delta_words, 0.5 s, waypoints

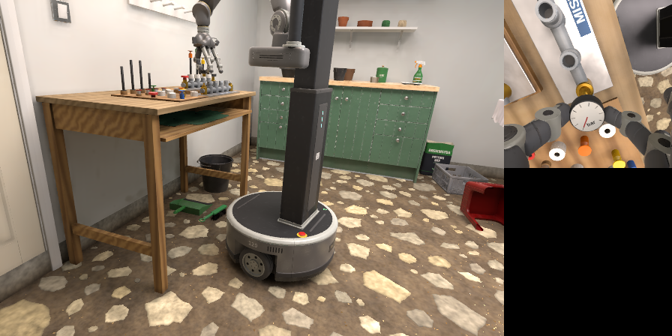R -248 24 1645, 3 100 -3, 70 -4 -71, 37, tips 0 -32 175, 30 99 175, 0 28 177, -30 99 175. Base. Camera 999, 1 32 95, 100 -5 0

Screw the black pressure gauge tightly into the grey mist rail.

R right 12 down 16 near 4 tipaway 0 close 15t500517495i500500500m500475491r500500500 B500500500
